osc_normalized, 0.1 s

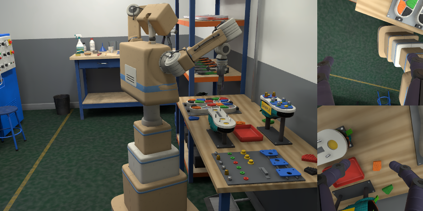R 346 -207 211, 0 0 -100, 69 72 0, 69, tips 0 -43 146, 0 42 147. L 287 374 384, 0 0 -100, 0 -100 0, 126, tips 0 75 146, 0 -74 147. Base. Camera -653 -1582 649, 39 87 -30, 91 -41 -2

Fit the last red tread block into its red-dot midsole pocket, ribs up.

[0.001, 0.003, 0.000, 0.000, 0.000, 0.000, -0.09, 0.000, 0.000, 0.000, 0.000, 0.000, 0.000, 0.001, 0.004, -0.002, 0.000, 0.000, 0.000, -1.00, 0.000, 0.000, 0.000, 0.000, 0.000, 0.000, -0.021, -0.189, 0.018]
